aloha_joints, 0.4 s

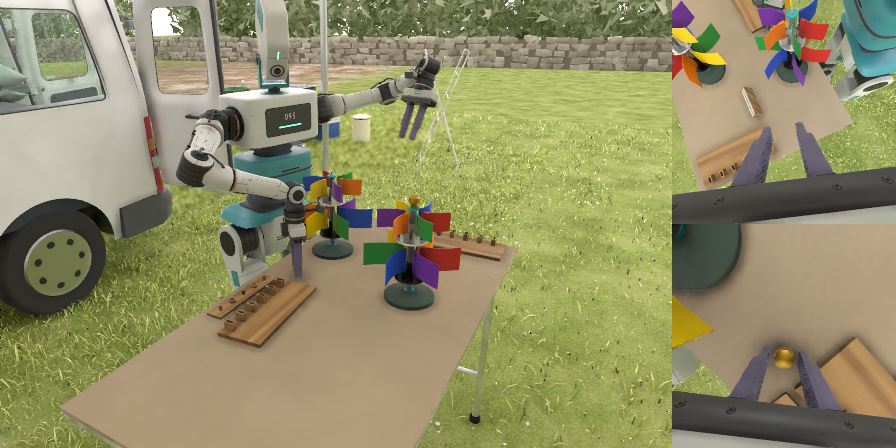R joints 78 46 -108 114 -109 70 16, 374 -187 806, 0 0 -100, 84 -55 0, 44. L joints 114 74 -89 94 -57 104 -63, 399 341 1159, -2 -42 -91, -100 5 1, 38. Torso joints 403. Base. Camera 1439 -1085 1527, -65 66 -38, 71 70 -1
[1.994, 1.294, -1.553, 1.647, -0.991, 1.812, -1.092, 0.29, 1.362, 0.796, -1.880, 1.986, -1.906, 1.218, 0.278, 0.34, 0.403, 0.000, 0.000, 0.000]

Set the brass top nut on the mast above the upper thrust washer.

[1.993, 1.294, -1.553, 1.647, -0.991, 1.813, -1.092, 0.29, 1.362, 0.797, -1.880, 1.987, -1.907, 1.218, 0.279, 0.00, 0.403, 0.000, 0.000, 0.000]
